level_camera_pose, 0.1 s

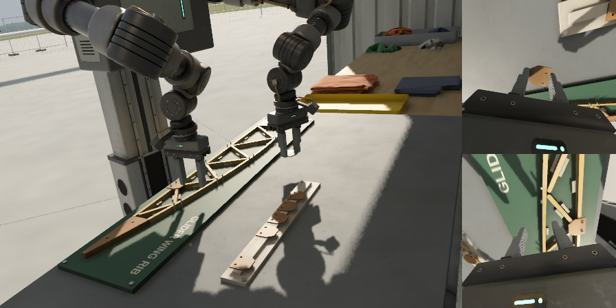R -156 430 954, 0 100 0, -87 0 50, 51. L 115 429 1081, 0 100 0, -83 0 -56, 38. Base. Camera 498, -5 36 93, 99 13 0
R461607489500600500413500550051 L529607520500600500417500444038 B500500500

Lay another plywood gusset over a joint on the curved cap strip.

R468607481500600500413500550051 L528607531500600500443500418028
